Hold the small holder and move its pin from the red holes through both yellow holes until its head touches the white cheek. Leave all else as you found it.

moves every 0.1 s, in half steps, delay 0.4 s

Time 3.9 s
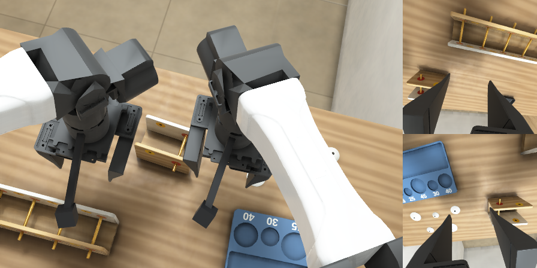C569 R520673296500600499401500514075 L468673296500600499401500515075

hold
R498502509501500504500 L500500502499508494500
R494506520500502512460 L499498504495520487460
R492510528500504518460 L497498507492532479460
R492512532499504523473 L496498509493538475481
R493510534501504522500 L496498509495540475500
R493510534501504522500 L497498507497540474500
R493508534502504522500 L498498509499540474500
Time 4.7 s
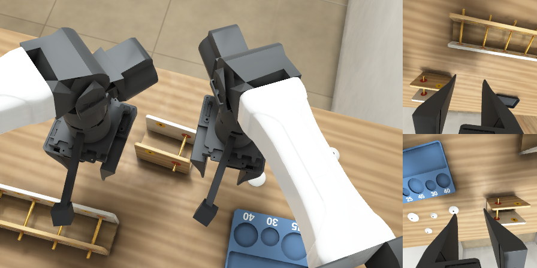C569 R519674297496600499401496515041 L469674297504600497403504522041

R493508534502504522500 L498500509500538471500
R493508534503504524500 L498502511500538471500
R493508534505502524500 L499502513502538471500
R495508536505502524500 L501500514506538470500
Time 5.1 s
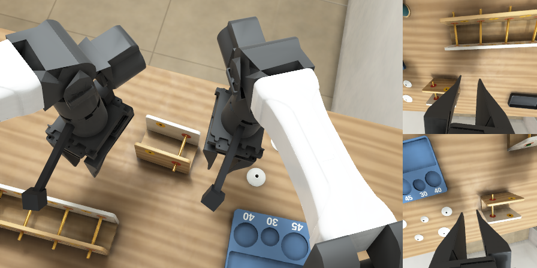C569 R518675301485599498403486517026 L468674298514599492410516541033

R496508538504502522500 L501498514508538470500
R499512533502504522500 L503500514508538470500
R500514529502504522500 L505502515510538469500
R502514528502504522500 L504502518512536471500
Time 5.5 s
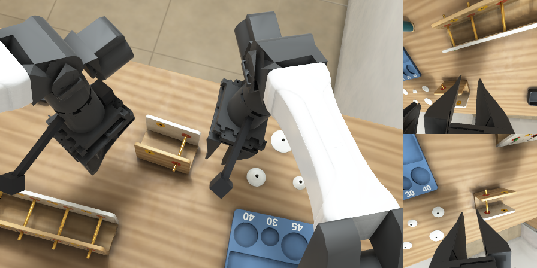C569 R517677306471596500406472519026 L468675300528595486427531562033

R502516528502504522500 L504500520514536469500
R500518529502504522500 L504498520514534469500
R500518531504502522500 L504498522516534468500
R500518531504502522500 L506498521516532470500
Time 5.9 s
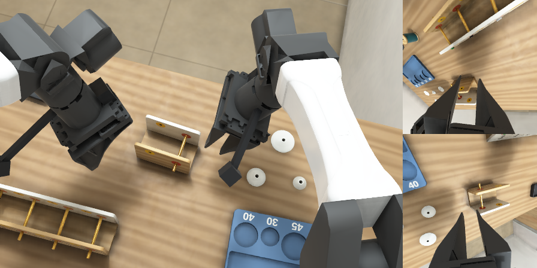C569 R517678311460592503411460520026 L469676303540590483449538577033

R502518530504502522500 L508498521518532470500
R502520528506504521500 L510496518520532469500
R500520529506504521500 L512496518522532469500
R499522527506504521500 L512496518522530469500
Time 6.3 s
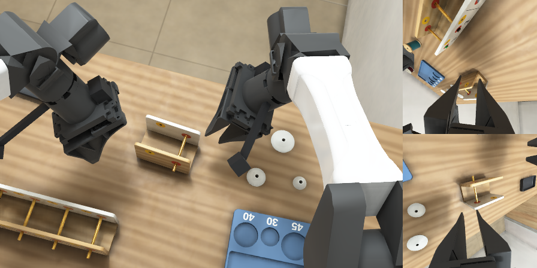C569 R517680317449586507417449520026 L469677306551584480472538588033

R497526527506504521500 L514496520524530468500
R490528520504502518500 L514494520524528468500
R478530513503500514500 L514494518526528468500
R475528509502498510500 L520500510525528470500
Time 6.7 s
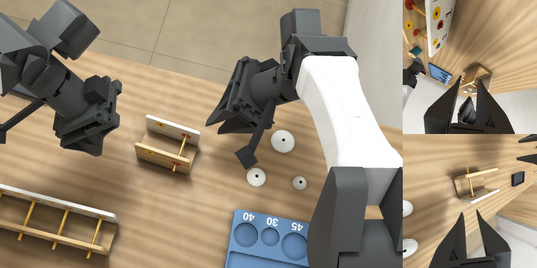C569 R517682322440579512424439520026 L471677310561577479496530595033

R477530507500498508500 L529514502521528473500
R480526502499498506500 L526516499514522481500
L518512498508512488500
R491512496
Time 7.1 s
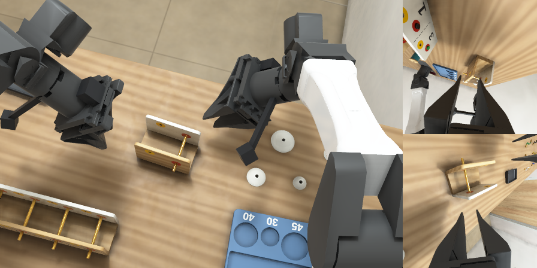C569 R515685326433572515430431518026 L474677313569568478516515597033

hold
hold
R489516498 L507520493
R482526500498500500500 L515534493496502503500
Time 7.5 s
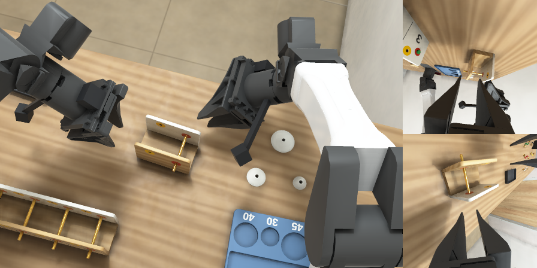C569 R513688327431571516431429516026 L478678314574563476527504596033

R473532499498502500500 L525546491
R469532496 L532552489
R470524492500502500500 L534550487498502502500
R473512489502500500500 L532548487
R481502490504500499500 L522538489
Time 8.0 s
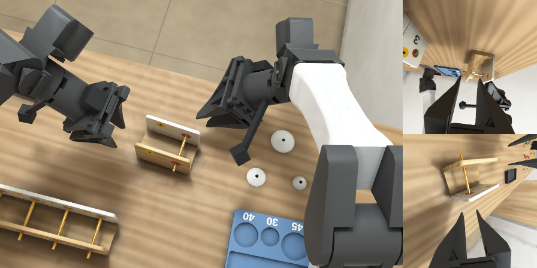C569 R512689327431571516431429516026 L478680313574563476528504596033

hold
L503518493
L501514496496500503466
hold
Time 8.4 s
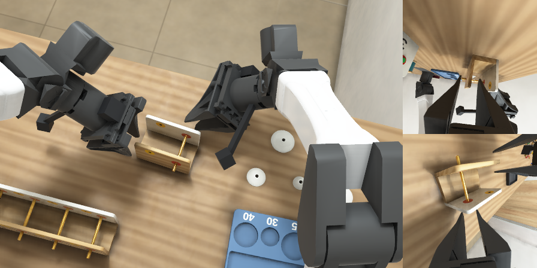C569 R507693327431570517432429516026 L484687312573563475529505596033

hold
L499510496498500502500
hold
hold
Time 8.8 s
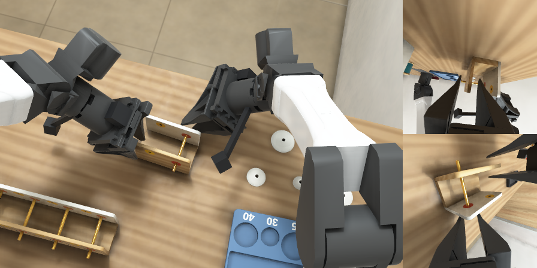C569 R506693326431570517432429516026 L486688312574563475529505596033

R494492491498498502500 L481524490494498509500
R489492484495494507500 L468538484491496516500
R487492478493492507500 L463546477488496521500
R490494480495494503500 L458552474486496523500
R493498487496496501500 L458552474
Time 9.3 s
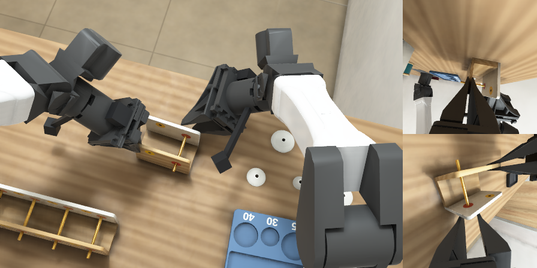C569 R506693326431570517432429516026 L486689312573563475529505596005

R494498489
hold
hold
R494498489496496501474
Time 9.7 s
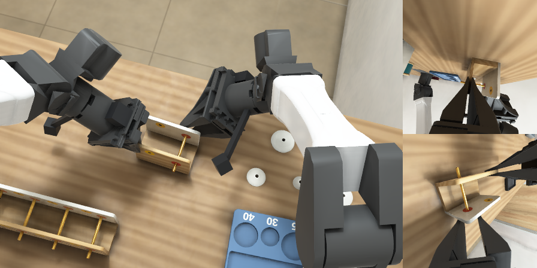C569 R505692324429569514433427516026 L485689312573563475528505596005

hold
hold
hold
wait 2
R501500506496500503500
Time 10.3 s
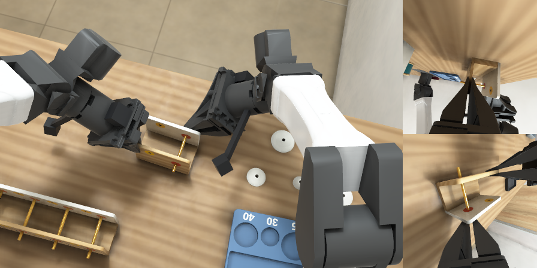C569 R505692324429569514433428516008 L485689312573563475528505596005

R510504518496502503500
R512506526
R508506529
R510504531 L457552472
R514504538
R518504549
R523504561
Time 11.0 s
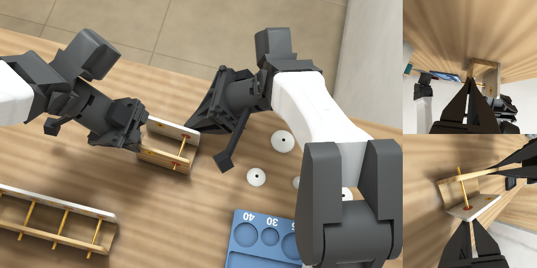C569 R505692325428569512433427517007 L485689312573563475528505596005

R531504571
R537504580509510496500
R543506587
R546510593
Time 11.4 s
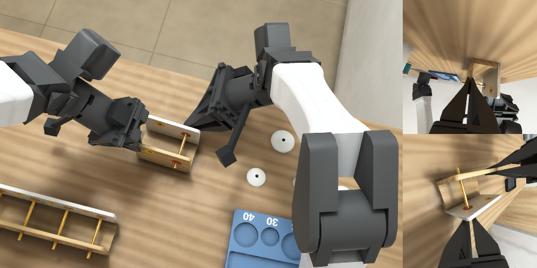C569 R506692325427568509434427518007 L485689312574563476527505596005

R542512585
R531516563
R520520539
hold
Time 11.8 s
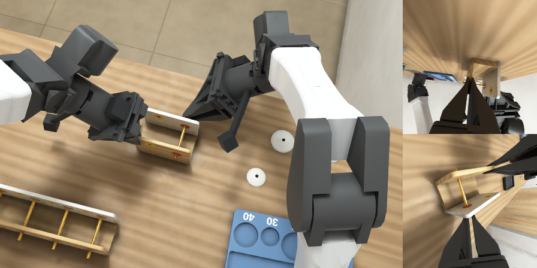C569 R506692332426567507435426518007 L485689315574564479525502597005

hold
hold
R505518515499498494500
R499516516497496496500
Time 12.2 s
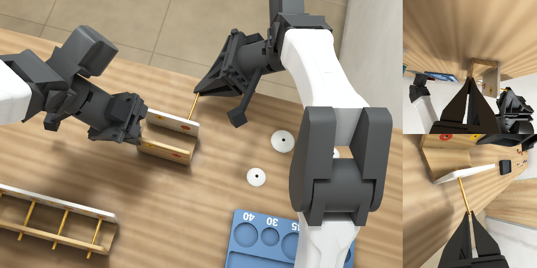C569 R510691343426566512436425518007 L485689315574563479526501596005

R505514524497496495500
R510514529
R508512531503496493500
R508514527503496495500
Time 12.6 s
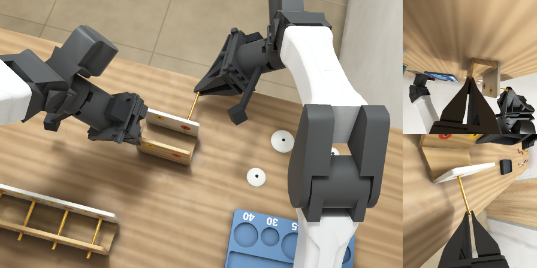C569 R510691343426567510436426519007 L485689315574563479526501596005

R507514523501496496500
hold
hold
hold
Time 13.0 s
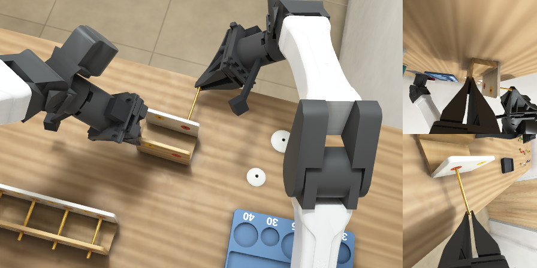C569 R511692346427568508434427519007 L485689314574563479526501596005

R481494508504500497500
R457480511508498498500
R446464515510498498500
R441450512512498498500
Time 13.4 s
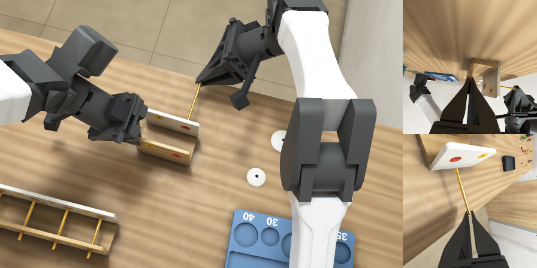C569 R511693348427568507434427518007 L485689314574563479527501596005

R448448513
R455454511
R469462510510500500500
hold
